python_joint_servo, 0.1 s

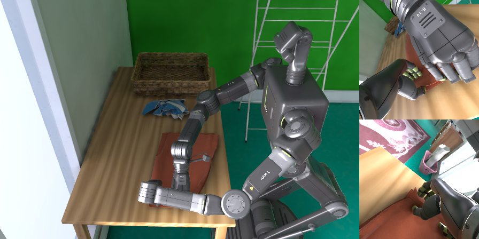R joints 69 -9 -87 60 79 -52 -26, 428 220 16, 1 -5 -100, 0 100 -5, 34, tips 15 24 124, 21 71 125, 4 74 125, -12 71 122, -28 73 110. L joints 56 34 -49 59 94 -79 -80, 540 218 16, 0 -6 -100, 0 100 -6, 31, tips 16 -27 123, 21 -72 125, 4 -74 125, -13 -72 122, -28 -73 109. Torso joints 270. Base. Camera 435 1017 1080, 1 -78 -62, -100 -2 0
right.servo_j([1.202, -0.163, -1.514, 1.042, 1.384, -0.912, -0.451])
right.gripper.move(0.034)
right.move_thumb(0.015, 0.024, 0.124)
right.move_index(0.021, 0.071, 0.125)
right.move_middle(0.004, 0.074, 0.125)
right.move_ring(-0.012, 0.071, 0.122)
right.move_little(-0.028, 0.073, 0.110)
left.servo_j([0.974, 0.587, -0.850, 1.031, 1.647, -1.384, -1.396])
left.gripper.move(0.031)
left.move_thumb(0.016, -0.027, 0.123)
left.move_index(0.021, -0.072, 0.125)
left.move_middle(0.004, -0.074, 0.125)
left.move_ring(-0.013, -0.072, 0.122)
left.move_little(-0.028, -0.073, 0.109)
torso.move(0.270)
base.move(0.000, 0.000, 0.000)

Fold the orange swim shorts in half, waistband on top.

right.servo_j([1.198, -0.164, -1.516, 1.036, 1.383, -0.910, -0.455])
right.gripper.move(0.010)
right.move_thumb(0.017, 0.043, 0.119)
right.move_index(0.021, 0.061, 0.123)
right.move_middle(0.004, 0.069, 0.124)
right.move_ring(-0.012, 0.068, 0.122)
right.move_little(-0.027, 0.070, 0.110)
left.servo_j([0.972, 0.585, -0.852, 1.022, 1.643, -1.382, -1.401])
left.gripper.move(0.005)
left.move_thumb(0.017, -0.043, 0.119)
left.move_index(0.021, -0.060, 0.122)
left.move_middle(0.004, -0.067, 0.124)
left.move_ring(-0.012, -0.068, 0.122)
left.move_little(-0.028, -0.069, 0.109)
